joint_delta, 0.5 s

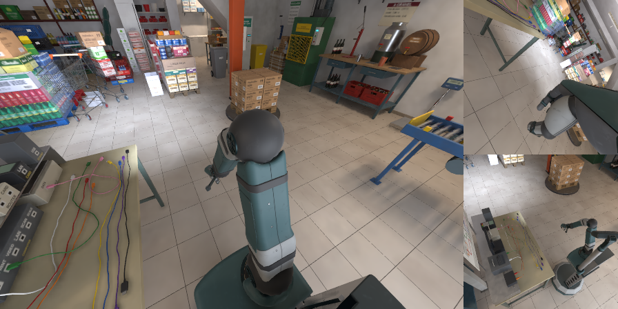R joints 4 17 133 -9 -22, 521 -34 110, 5 -23 -97, 98 22 0, 16, tips 15 25 124, 16 69 125, 6 43 74. Torso joints 657. Base. Head -28 42. Camera 13 134 766, 66 -35 -67, -47 -88 0

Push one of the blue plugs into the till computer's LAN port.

R498501500499502501t500500500i500500500m500500500 B505501686
